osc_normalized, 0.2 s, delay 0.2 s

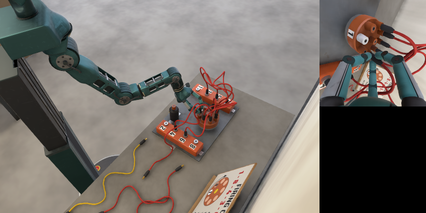R 598 -143 153, 43 -66 -62, 16 -62 77, 13, tips 0 -13 153, 13 8 152, -14 8 152. Base. Camera 149 -841 1180, 20 61 -77, 91 -40 -8

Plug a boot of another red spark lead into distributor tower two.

[0.000, 0.001, -0.027, 0.000, 0.000, 0.000, 1.00, 0.000, 0.000, 0.000, 0.000, 0.000, 0.000, 0.000, 0.000, 0.000, 0.000, 0.000, 0.000]
